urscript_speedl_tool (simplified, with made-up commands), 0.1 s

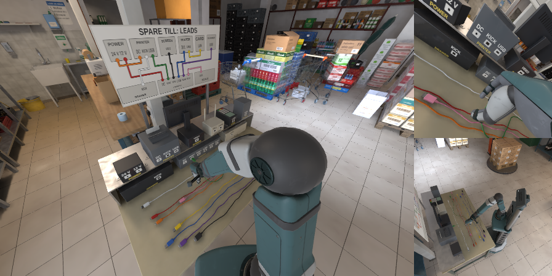R -58 637 436, -1 100 0, -46 0 89, 18, tips 15 23 125, 16 70 126, 6 43 74. Base. Head -3 39. Camera 770, 0 63 77, 100 0 0

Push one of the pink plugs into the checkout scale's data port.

speedl(in_tool([0.208, 0.020, 0.045, 0.01, 0.00, -0.49]), a=5)
rq_move(206)
set_thumb([0.000, 0.000, 0.000])
set_index([0.000, 0.000, 0.000])
set_middle([0.000, 0.000, 0.000])
set_base([0.000, 0.000, 0.00])
set_head([0.00, 0.00])
